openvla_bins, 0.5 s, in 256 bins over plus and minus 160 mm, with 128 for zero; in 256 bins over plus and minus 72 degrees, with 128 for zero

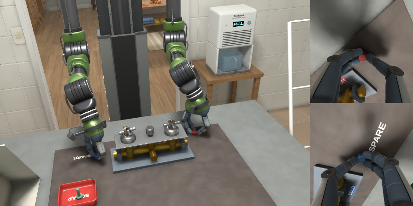R -203 178 1010, 0 83 56, -61 -45 66, 9, tips 0 -15 144, 12 11 146, -12 10 146. L 151 105 1104, -2 84 55, 84 31 -44, 9, tips 0 18 144, 12 -6 145, -12 -10 145. Base. Camera 693, -4 -86 -51

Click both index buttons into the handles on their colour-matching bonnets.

156 73 91 128 118 122 0 128 128 128 128 128 128 128 128 128 107 90 82 128 128 128 0 128 128 128 128 128 128 128 128 128 128 128 128
